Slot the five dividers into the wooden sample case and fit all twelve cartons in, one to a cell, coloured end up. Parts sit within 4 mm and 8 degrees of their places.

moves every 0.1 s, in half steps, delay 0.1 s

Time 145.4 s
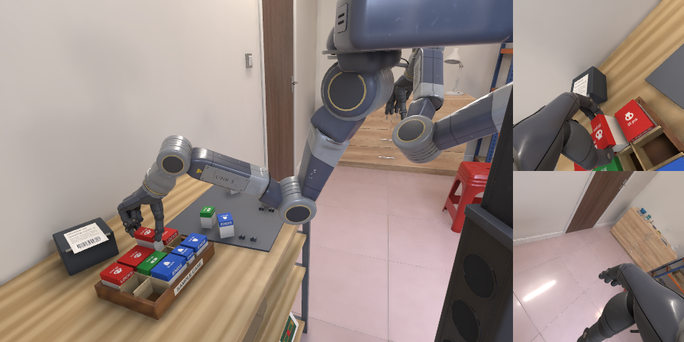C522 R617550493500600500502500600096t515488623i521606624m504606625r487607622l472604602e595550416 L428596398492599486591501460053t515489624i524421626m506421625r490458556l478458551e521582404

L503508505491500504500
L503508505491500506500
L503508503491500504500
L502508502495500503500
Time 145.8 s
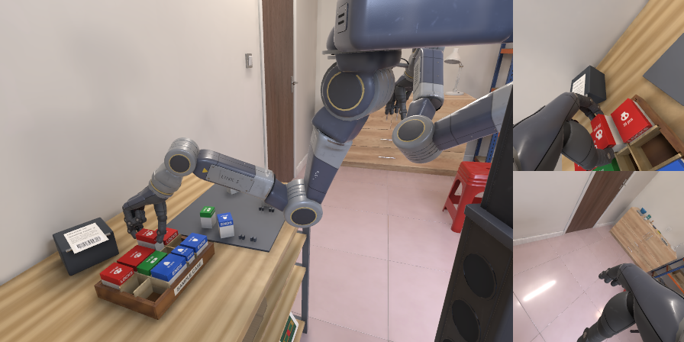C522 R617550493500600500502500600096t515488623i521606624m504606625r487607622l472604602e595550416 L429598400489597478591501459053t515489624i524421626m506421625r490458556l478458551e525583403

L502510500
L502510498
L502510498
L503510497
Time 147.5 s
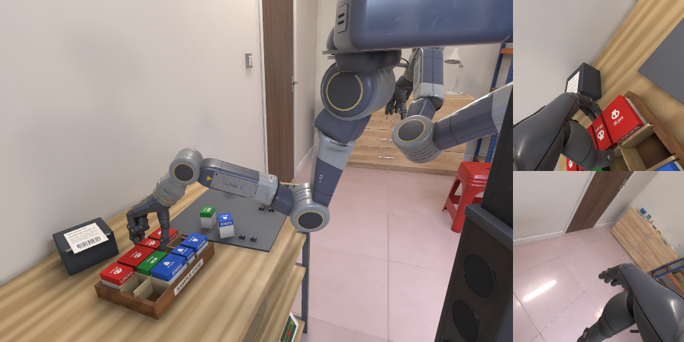C522 R617550493500600500502500600096t515488623i521606624m504606625r487607622l472604602e595550416 L429604400488596476591501459059t515492624i524418626m506418626r490458556l478458551e528585401

L508460508500496500500t500499500i500498500m500498500r500502506l500502505
L522462544504486501500t500498500r500500505l500501504
L538470582507474503500r500500503l500500504
L549482602507468505500r500500502l501501504
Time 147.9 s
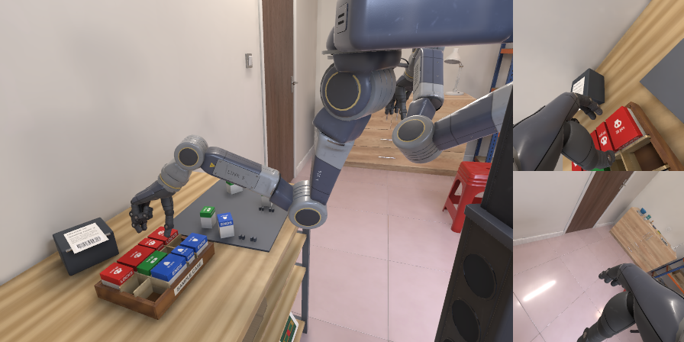C522 R616550493500600500502500600096t515488623i521606624m504606625r487607622l472604602e595550416 L432597407489597477594503467062t515492624i524415626m506415626r490459561l478460555e528584404

L552492605507468505500r500500502l501501504
L552498605509468502500r500500502
L550498606511468502500r500500502
L550498606511468502500r500500502l500500501
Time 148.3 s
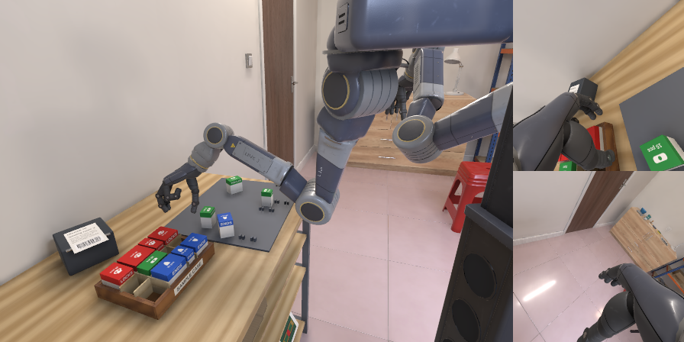C522 R617550493500600500502500600096t515488623i521606624m504606625r487607622l472604602e595550416 L443595431491598480599507491062t515492624i524415626m506415626r490459564l479461559e535584408

L550498606510468500500
L550498606510468500500r500500501
L550496606510468500500
L549496604510468500500
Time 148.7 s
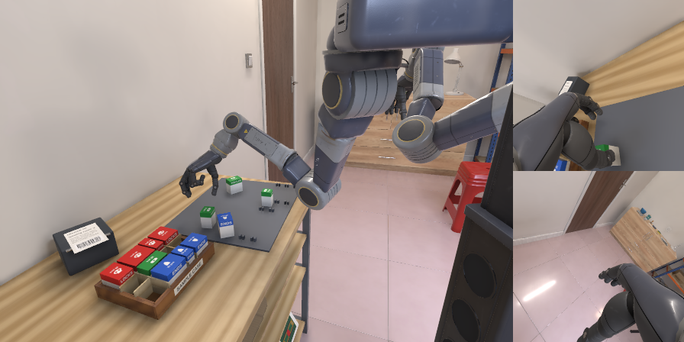C522 R617550493500600500502500600096t515488623i521606624m504606625r487607622l472604602e595550416 L454596455495599485599507516062t515492624i524415626m506415626r490459566l479461560e537580418

L551498603512468499500
L551500603512468499500
L549500604512470499500
L548502600512472497500
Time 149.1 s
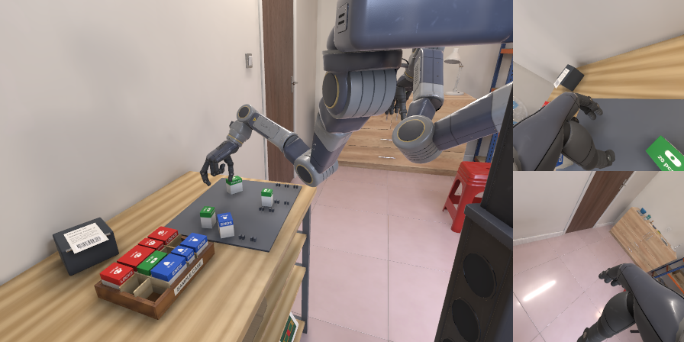C522 R617550493500600500502500600096t515488623i521606624m504606625r487607622l472604602e595550416 L465596479498600493592505539062t515492624i524415626m506415626r490459566l479461560e538570432

L544508591512474497500
L532514563508480498500
L520516537506488499500
L509510514504494499500
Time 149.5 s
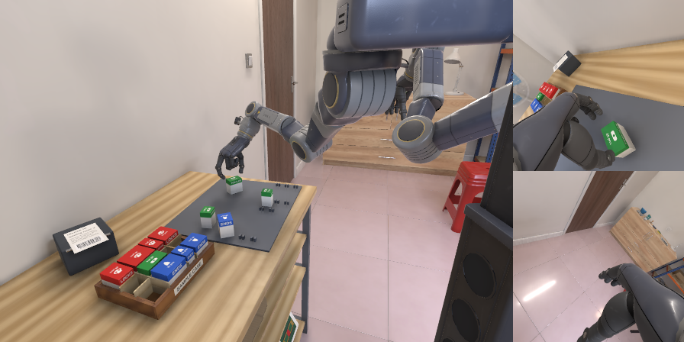C522 R617550493500600500502500600096t515488623i521606624m504606625r487607622l472604602e595550415 L473598496500600498584501555062t515492624i524415626m506415626r490459566l479461560e536556443

hold
hold
hold
L502512500
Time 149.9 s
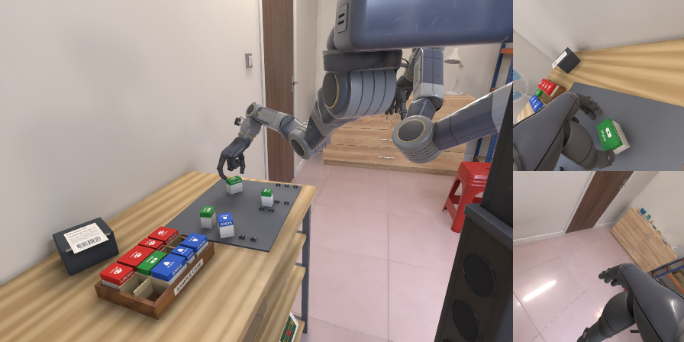C522 R617550493500600500502500600096t515488623i521606624m504606625r487607622l472604602e595550415 L474599498500600500583500556062t515492624i524415626m506415626r490459566l479461560e536554444

L502524500t500496500i500502500m500504500
L502528498t500495500i500503500m500505500
L503524497t500495500i500504500m500505500
L503512497t500495500i500504500m500505500
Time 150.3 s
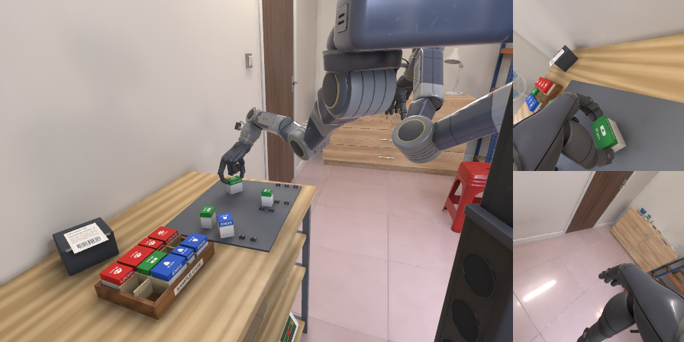C522 R617550493500600500502500600096t515488623i521606624m504606625r487607622l472604602e595550415 L474605498500600500583500556055t515488624i524417626m506419626r490459566l479461560e535555444

Li500504500m500506500
Lt500496500i500505500m500506500
Lt499501500i500506500m500500499
Li500506499m500499499
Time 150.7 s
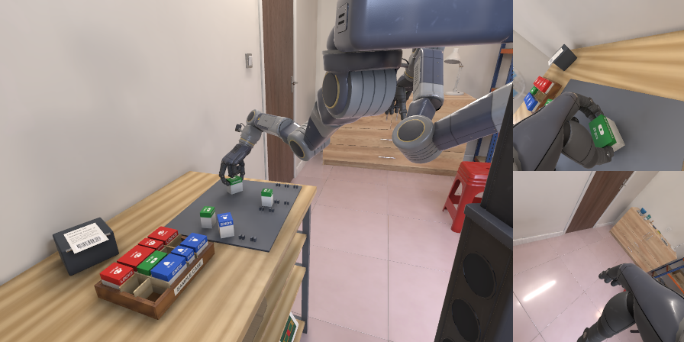C522 R617550493500600500502500600096t515488623i521606624m504606625r487607622l472604602e595550415 L474606498500600500583500556049t516486625i524422626m506423626r490459566l479461560e535555444

Lt500497499i500502499m500503499
Lt501490499i499502499m500506499r500500499l500500498
Lt501487499i499502500m500506499r500500497l501500497
Lt501489499
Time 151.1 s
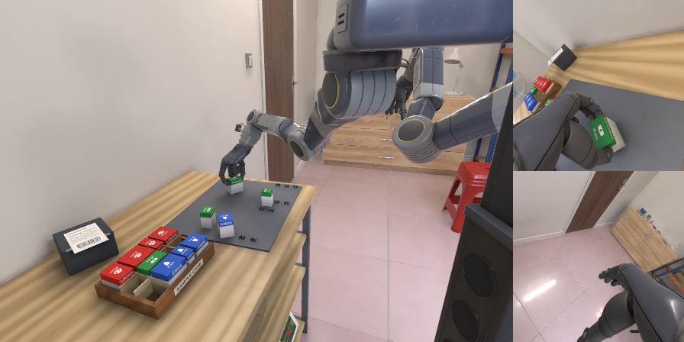C522 R617550493500600500502500600096t515488623i521606624m504606625r487607622l472604602e595550415 L474606498500600500583500556048t515486624i524424625m506424625r490459565l478461559e535555444

L502494498i500504499r500500497l501499497
L501472496500498500500t501491499i500505499r500500497
L500448492500496502500l500500498
L493424467503490503500r500500497l500500498
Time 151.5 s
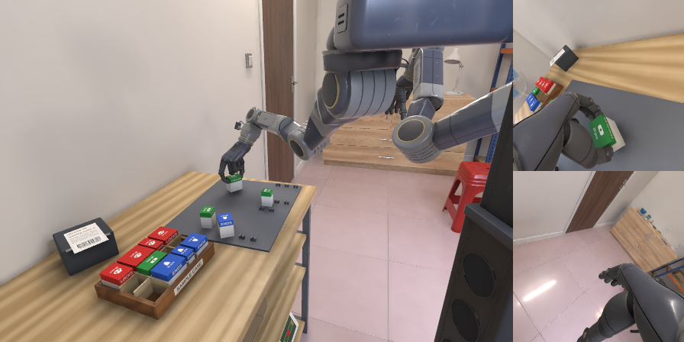C522 R616550493500600500502500600096t515488623i521606624m504606625r487607622l472604602e595550415 L474602498500600500582500557047t516486624i524424625m506424625r490459561l479460555e535555444

L484416434503482503500
L475438403500480502500t500491499r500499497l500499498e510530481
L468470384500480502500
L467490376501480504500
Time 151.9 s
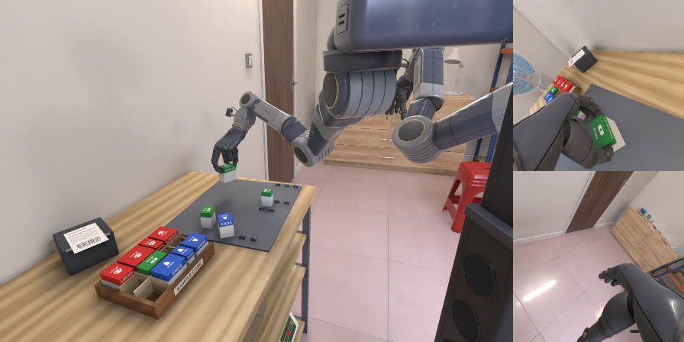C522 R617550493500600500502500600096t515488623i521606624m504606625r487607622l472604602e595550416 L469588482498600501575501567047t516486624i524424625m506424625r491459558l479460553e537559441

L466496374501480504500i499504500r499499498l500499498
L466498374501478504500
L466500374503478503500
L466500374503480503500
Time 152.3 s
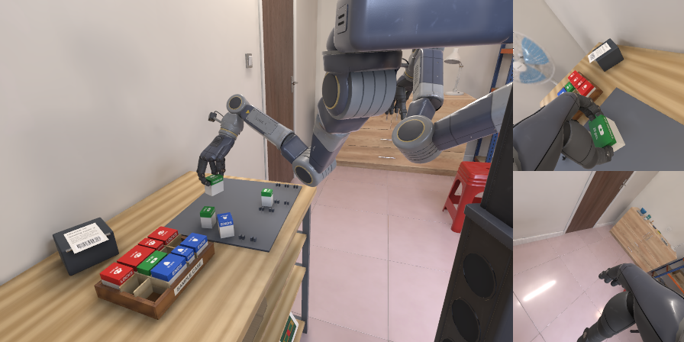C522 R616550493500600500502500600096t515488623i521606624m504606625r487607622l472604602e595550416 L461587455495600503563501578047t516486624i524423625m506424625r490458556l478459551e537570432

L466498374501480504500
L467498376501480504500
L467500376503480503500
L467502378503480503500
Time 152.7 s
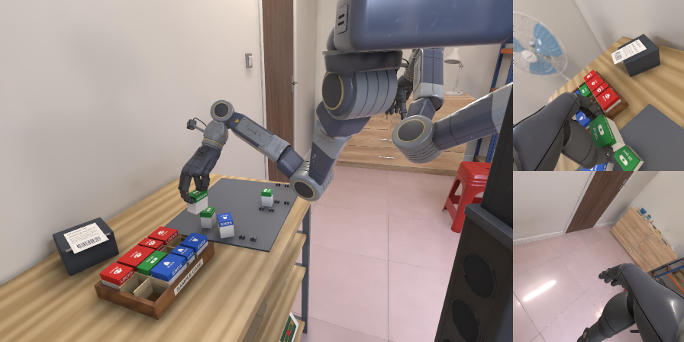C522 R617550493500600500502500600096t515488623i521606624m504606625r487607622l472604602e595550416 L453587428492600504551501586047t516486624i524423626m506424625r490458556l478459551e534576423

L469506388503482503500
L478510417500486502500
L488512447500490502500
L495508477
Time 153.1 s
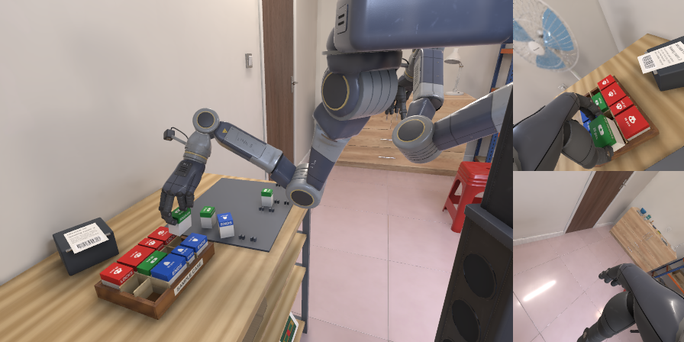C522 R616550493500600500502500600096t515488623i521606624m504606625r487607622l472604602e595550416 L447589407490599505540500592047t516486624i524423626m506424625r490458556l478459551e530578418

L500502492
hold
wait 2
L502504500
L502508500498502500500
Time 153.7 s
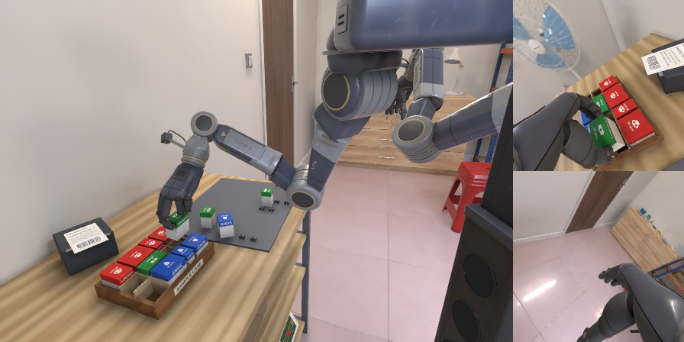C522 R617550493500600500502500600096t515488623i521606624m504606625r487607622l472604602e595550416 L446590405489599505539500592047t516486624i524423626m506424625r490458556l478459551e529579417

L502510498
L500510498500502498500
L502510498500502498500
L502508498
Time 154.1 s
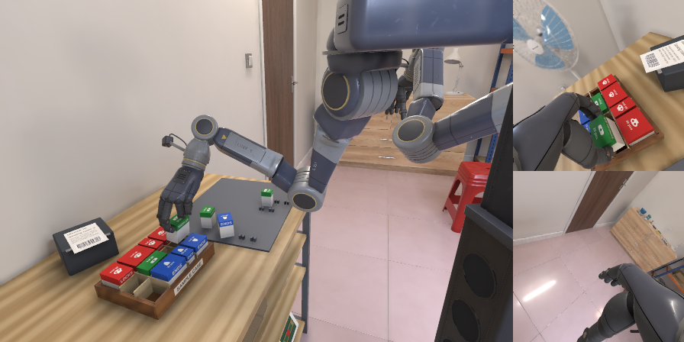C522 R617550493500600500502500600096t515488623i521606624m504606625r487607622l472604602e595550416 L446592405490599504540501592047t516486624i524423626m506424625r490458556l478459551e530580416

L502508498
L502508498
L503506495500502500500
L505504493
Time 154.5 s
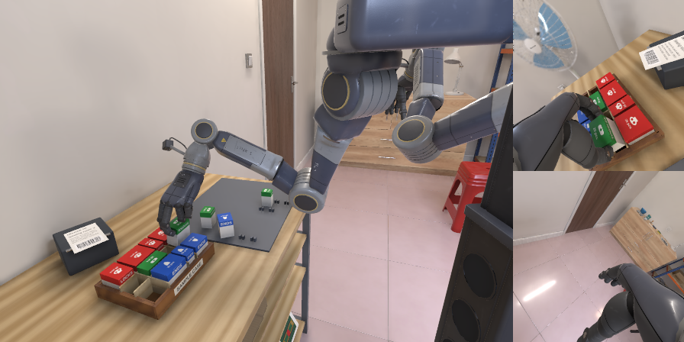C522 R617550493500600500502500600096t515488623i521606624m504606625r487607622l472604602e595550416 L446595405490599504540501591047t516486624i524423626m506424625r490458556l478459551e531580415

L503504493497500497500
L498506498496500493500
L494508501496500491500
L496508501496500493500
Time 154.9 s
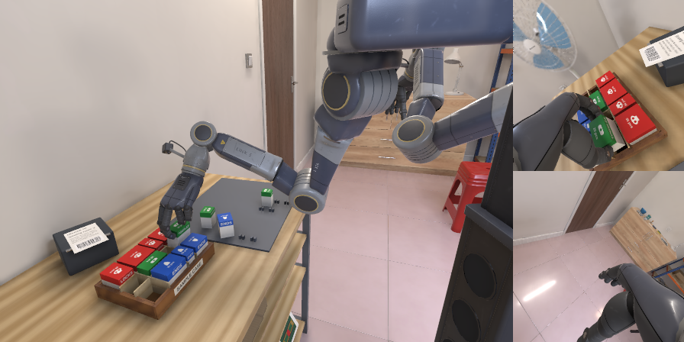C522 R617550493500600500502500600096t515488623i521606624m504606625r487607622l472604602e595550416 L446596404493600502541501591047t516486624i524423626m506424625r490458556l478459551e531580415

L498508502496500493500
L497508503498500492500
L498508500499500494500
L500508498
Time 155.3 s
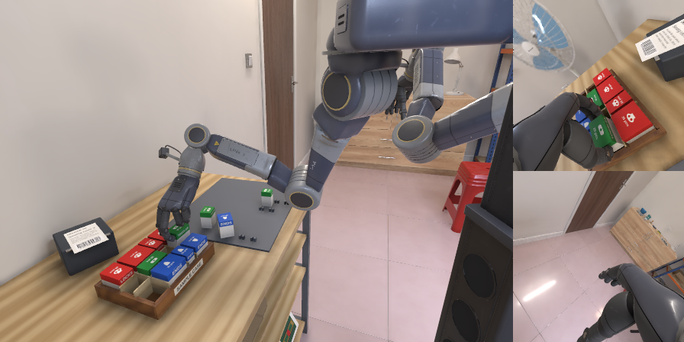C522 R617550493500600500502500600096t515488623i521606624m504606625r487607622l472604602e595550416 L445599405499600499541501591047t516486624i524423626m506424625r490458556l478459551e528579417

L502508498
L502510498500500500500t499491499i500504499m500506498r500499500
L502510500
L502510500
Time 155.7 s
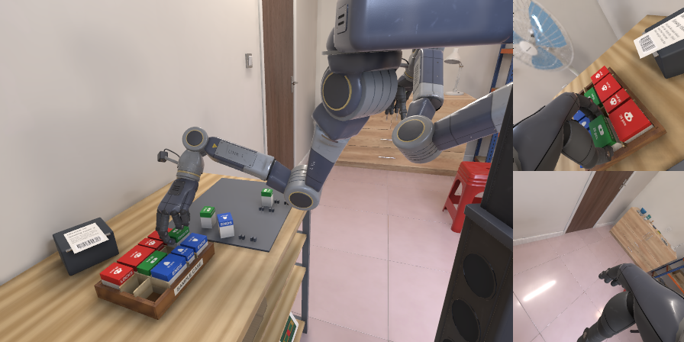C522 R617550493500600500502500600096t515488623i521606624m504606625r487607622l472604602e595550416 L445601405501600499541501591047t516486624i524424625m506424625r490458556l478459551e528579416

L502510500
L502510498
L503508497
L503508497
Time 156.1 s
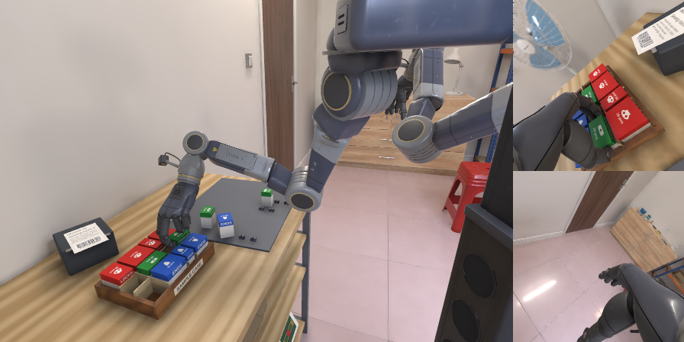C522 R617550493500600500502500600096t515488623i521606624m504606625r487607622l472604602e595550416 L445604405501600499541501591047t515486624i524424625m506424625r490457556l478459551e529579416

hold
hold
L502498498
hold
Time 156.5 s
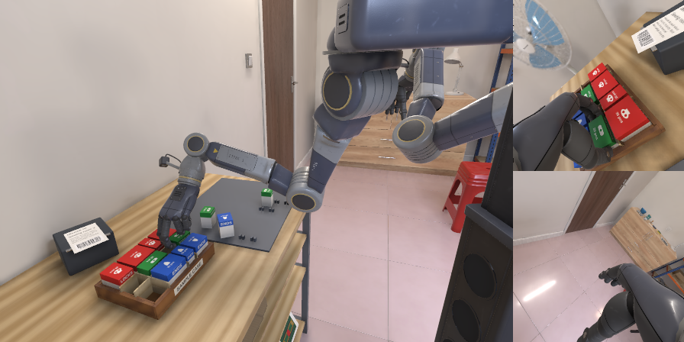C522 R617550493500600500502500600096t515488623i521606624m504606625r487607622l472604602e595550416 L445604405501600498541501591047t515486624i524424625m506424624r490457556l478459551e529580415

hold
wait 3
Lt501495500i500502500m500503500
L502498500t500499500i500501500m500501500
Lt500501500i500499500m500499500
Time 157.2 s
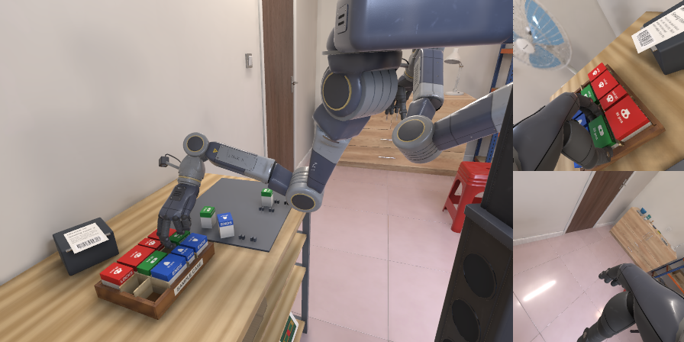C522 R617550493500600500502500600096t515488623i521606624m504606625r487607622l472604602e595550416 L445604405501600499541501591047t515486624i524424625m506424624r490457556l478459551e529580415

Lt500502500i500497500m500497500
L502496498t500503500i500496500m500496500
L502492498t500504500i500494500m500494500r500501502l500501501
L504474501500504500500t500502500r500500504l500501503
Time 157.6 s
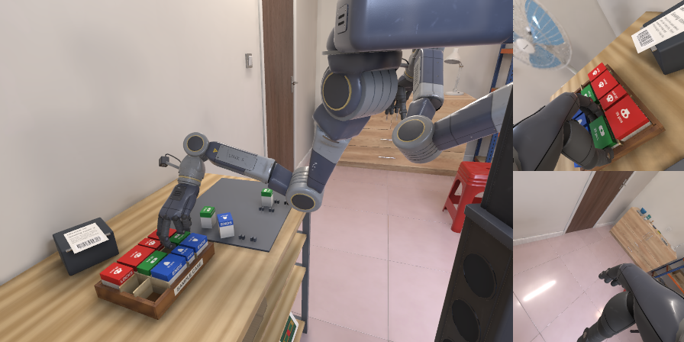C522 R617550493500600500502500600096t515488623i521606624m504606625r487607622l472604602e595550416 L445604405501600499541501591053t515489624i524421625m506421624r490457556l478459551e529579415

L512458510500512500500t500494500i500504500m500504501r500502510l501502509
L540458540500530500500i500505500m500504501
L569470573500548500500i500505500m500504500
L585484588500556500500t500498500i500501500l500500501
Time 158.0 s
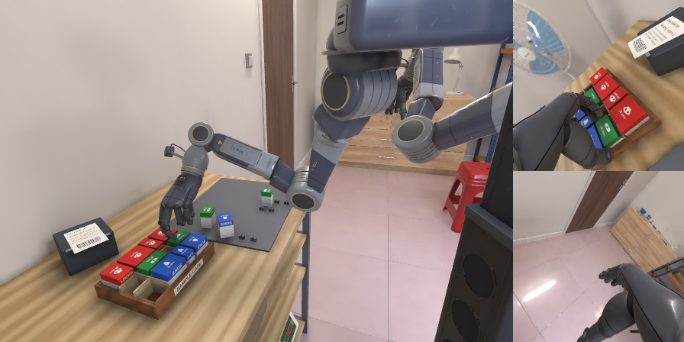C522 R616550493500600500502500600096t515488623i521606624m504606625r487607622l472604602e595550416 L449597409501600499551501586050t515486624i524421625m506421625r490459565l479461558e531580415

L587494589502558498500t500495500i499503500m500503500r500500499l500500499
L587498589502560498500t500499500i500501500m500501500r500501500l500500499
L588500591502560498500t500495500i500503500m500503500r500500499
L588500591502560500500t500501500i500499500m500500501r500500501l500500501
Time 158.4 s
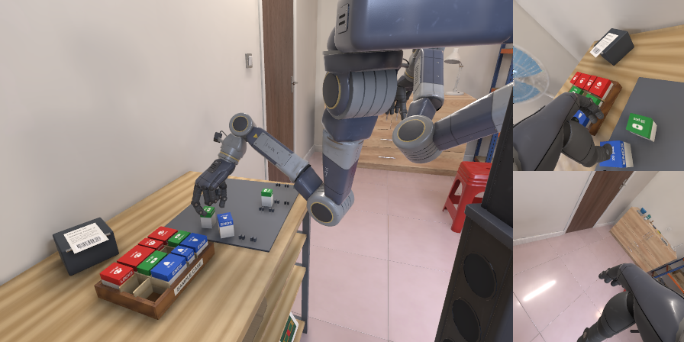C522 R617550493500600500502500600096t515488623i521606624m504606625r487607622l472604602e595550416 L467595429500600498583501555043t515482624i524424625m506424625r490460566l479461559e544586405

L588498591502558500500i500499500m500500501
L588498591502558498500t500501500i500499500m500499500
L586500592502558498500
L583504588502558500500
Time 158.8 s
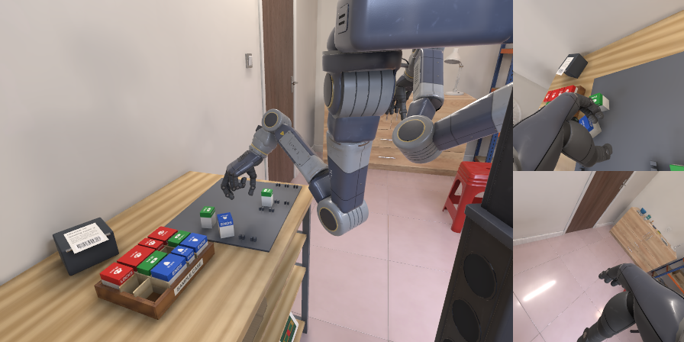C522 R617550493500600500502500600096t515488623i521606624m504606625r487607622l472604602e595550416 L486595450500600499599500514044t515483624i524424625m506424626r490460566l478461560e548588399

L577510579502554500500
L558516557502538500500
L534518534502522500500
L516510515502510500500
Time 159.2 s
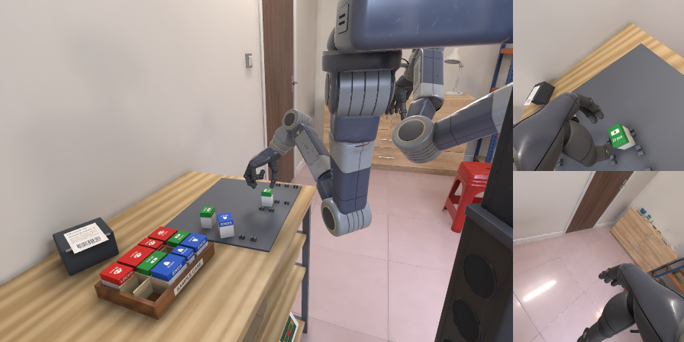C522 R617550493500600500502500600096t515488623i521606624m504606625r487607622l472604602e595550416 L502598467500600499597500476044t515482624i524424625m506424625r490460567l478461560e549588397

L505502503
hold
L502498498500500500500
L502500498
L502512498
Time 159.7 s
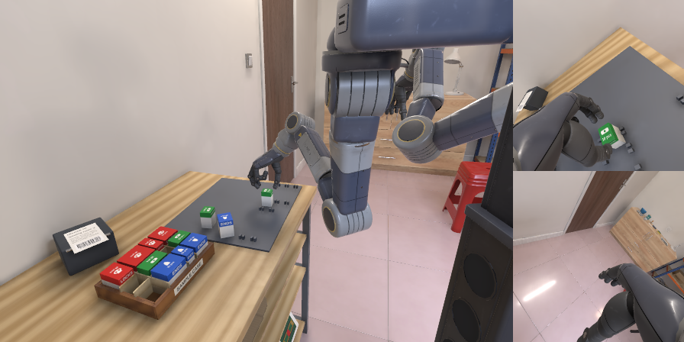C522 R617550493500600500502500600096t515488623i521606624m504606625r487607622l472604602e595550416 L504599469500600500596500471044t515482624i524424625m506424625r490460567l478461560e549588396

L499524496t500496500i500504500m500504500
L499526496t500495500i500505500m500505500
L501522496t500495500m500505500
L503512497t500496500i500504500m500505500
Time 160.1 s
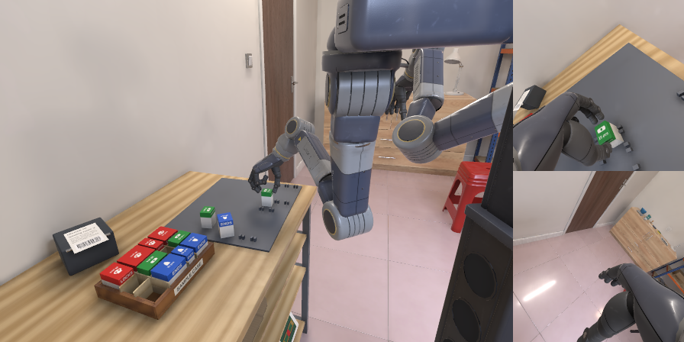C522 R617550493500600500502500600096t515488623i521606624m504606625r487607622l472604602e595550416 L504604469500600500596500471038t515479624i524427625m506427625r490460567l478461560e549589394

Lt500496500i500504500m500505500
Lt500496500i500504500m500505500
Lt500499500i500499500m500501500
Lt500494499i500501500m500502499r500500499l501500499
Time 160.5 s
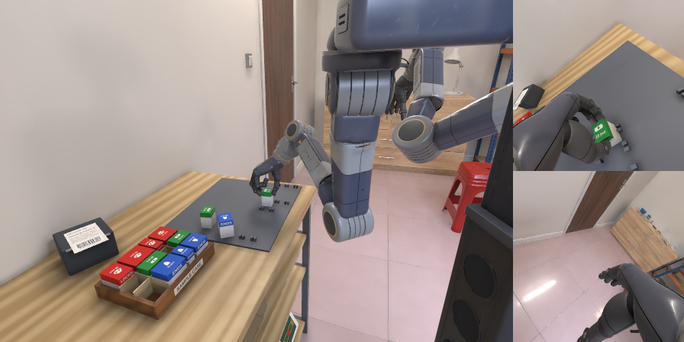C522 R617550493500600500502500600096t515488623i521606624m504606625r487607622l472604602e595550416 L504605468500600500596500471031t515477625i524431625m506431626r490460567l478461560e549589393

Lt501490497i499503499m500503498r500500497l501500497
Lt501491498m500504498
Lt500491498i499505499m500506498r500500497l501500497
Lr500500497l501500497
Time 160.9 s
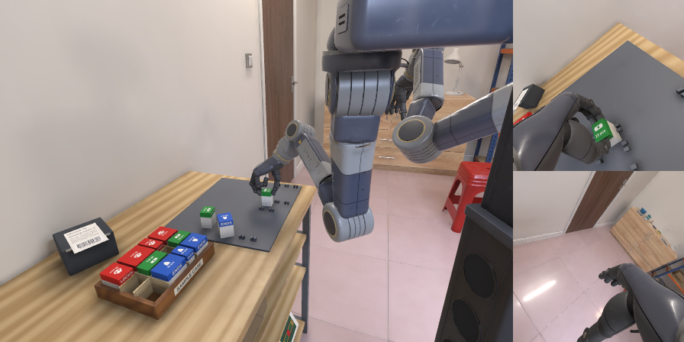C522 R617550493500600500502500600096t515488623i521606624m504606625r487607622l472604602e595550416 L504605468500600500596500471029t515475624i523430625m507431625r490460564l479461557e549589393

L500494498r500500497
L500474498502502500500r500500497l500500498
L497448495i500504499r500500497l500500498
L482424473502502502500
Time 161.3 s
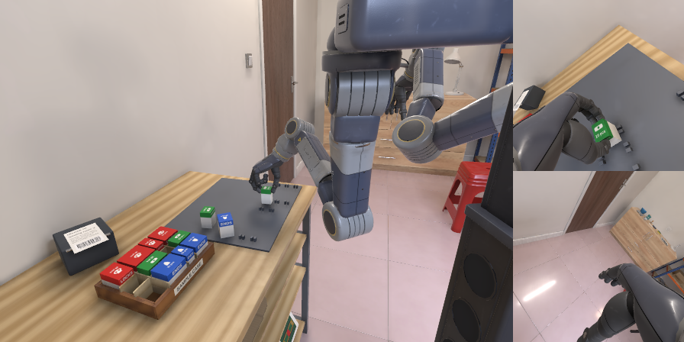C522 R617550493500600500502500600096t515488623i521606624m504606625r487607622l472604602e595550416 L504602468500600500595500470029t515475624i523431625m507431625r490460560l479461554e549589394

L460414447505502503500r500499497l500499498
L440438421506504501500
L426468406506504501500
L419488399507504503500
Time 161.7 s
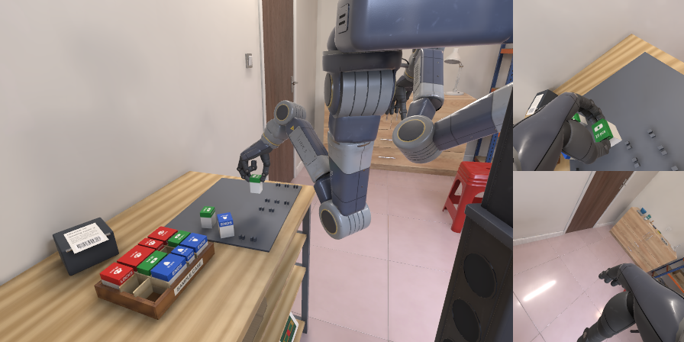C522 R617550493500600500502500600096t515488623i521606624m504606625r487607622l472604602e595550416 L493587456499600504595502468029t515475624i524431625m507431625r490459557l479460552e548588396

L418496397507502503500m499505499r499499499l500499499
L420498397505502503500
L420498399505504503500
L419500399507504503500r500498499l500499500
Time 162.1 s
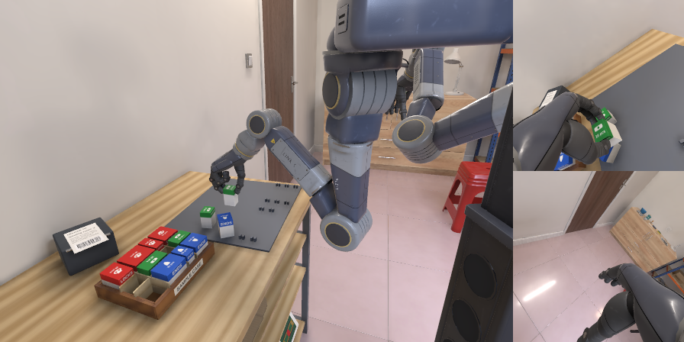C522 R617550493500600500502500600096t515488623i521606624m504606625r487607622l472604602e595550416 L475586434498600509594505466029t515475624i524431625m506431625r490458556l478459551e547589388

L419500399507504505500
L419498399505504505500
L420500399505504503500
L421502401505502503500
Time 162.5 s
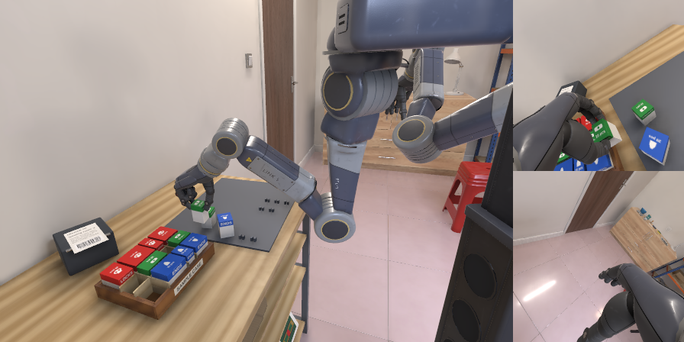C522 R617550493500600500502500600096t515488623i521606624m504606625r487607622l472604602e595550416 L456586412497599514593508464029t515475624i524431625m506431625r490457556l478458551e541588395

L426506406505502503500
L445510428503502503500
L467512454
L487508478500500502500
